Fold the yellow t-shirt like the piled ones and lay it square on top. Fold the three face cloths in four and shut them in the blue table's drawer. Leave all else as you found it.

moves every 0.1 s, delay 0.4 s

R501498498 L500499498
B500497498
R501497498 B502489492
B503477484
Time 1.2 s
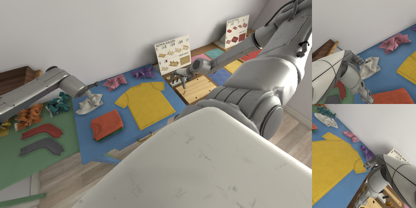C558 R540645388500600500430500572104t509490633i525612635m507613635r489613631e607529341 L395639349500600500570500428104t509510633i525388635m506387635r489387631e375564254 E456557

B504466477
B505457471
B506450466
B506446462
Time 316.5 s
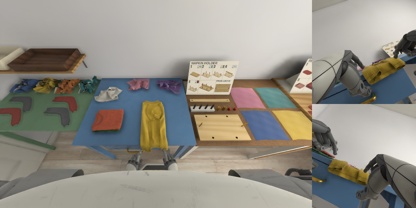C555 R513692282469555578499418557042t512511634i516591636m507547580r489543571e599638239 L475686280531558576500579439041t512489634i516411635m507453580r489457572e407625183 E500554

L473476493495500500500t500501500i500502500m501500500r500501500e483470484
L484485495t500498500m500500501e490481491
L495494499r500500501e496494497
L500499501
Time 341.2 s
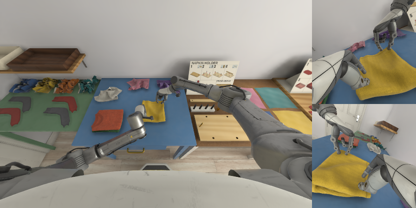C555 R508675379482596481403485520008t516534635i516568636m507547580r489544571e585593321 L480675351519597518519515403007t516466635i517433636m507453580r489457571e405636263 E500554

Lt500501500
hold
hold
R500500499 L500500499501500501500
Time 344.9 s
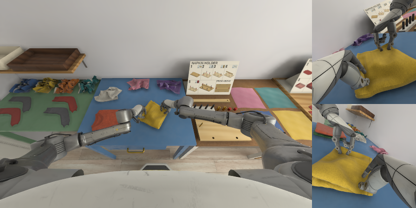C555 R515682361475597494428485568007t516535634i516568636m507547580r489544571e610608295 L477682354525597506463515408007t516466634i517433636m507453580r489457571e385619276 E500554

R502502487500511499500 L500500503500511500500
R501502487500511499500 L501501502500511500500
R501502487500511500500 L501501502500511500500
R501503486500511500500 L501500503500511500500
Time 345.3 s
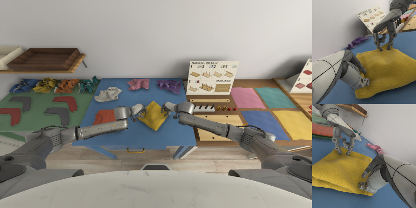C555 R515682356474596498440485579007t516535635i516568636m507547580r489544571e610619282 L477682354526597501449515415007t516466634i517433636m507453580r489457571e382613283 E500554

R502503486500511499500 L502501503500510500500i500499499
R502502487500511499500 L503501502500510499500
R501502487500512499500 L503500502500511499500t500501500
R501503487500512499500 L503500502500511500500i499497501
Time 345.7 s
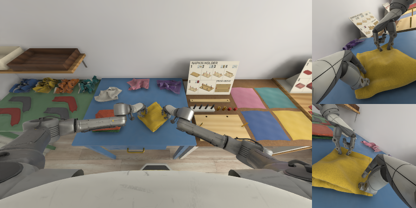C555 R516682351473596502453485587008t516534634i516568636m507547580r489544571e607628270 L477682355525597497436515424008t516467635i517433636m507453580r489457571e381605292 E500554

R501503487500511499500 L504501502500511500500t501495499i500502500r500500499
R500502487500511499500 L504500502500511500500t501489497i501508498m500500497r500500497
R499502487500511499500t499496501 L505500502500511500500t501485496i502513496
R499503487500511499500 L505500502500511500500t501490497i502509497m500500496r500500497
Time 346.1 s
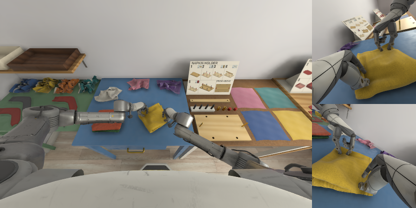C555 R516682346474596507467485593008t516534634i516568636m507547580r489544571e601635258 L479682356525597493426515435008t516467635i517433635m507453580r489457571e382596301 E500554

R499503486500511500500 L505499501500511500500t499496499i500502499m500500497r500500497
R499503487500511500500 L505499501500511500500t499500501i499499501m500500497r500500497
R499503487500511499500 L506500501500511500500t499503501i499497501m500500497r500500497
R499503487499511499500 L506500501500510501500t499503501i499497501m500500497r500499497
